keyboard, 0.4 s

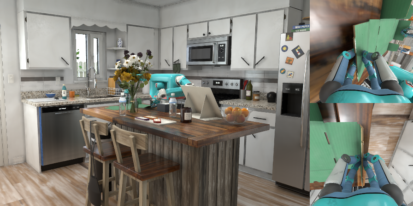R -321 352 3187, -5 100 6, 9 -6 99, 0, tips 0 -7 121, 7 0 122, 0 7 122, -8 0 122. L -26 378 2842, -49 66 57, -84 -54 -10, 7, tips 0 9 124, 12 0 124, 0 -12 124, -10 0 124. Base. Camera 1340, 0 12 99, 100 0 0

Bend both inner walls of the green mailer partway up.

R> middle 0 0 -1 ring 0 0 -2 L> x7 thumb 0 -33 -28 index -43 0 -47 middle 0 43 -46 ring 38 0 -46
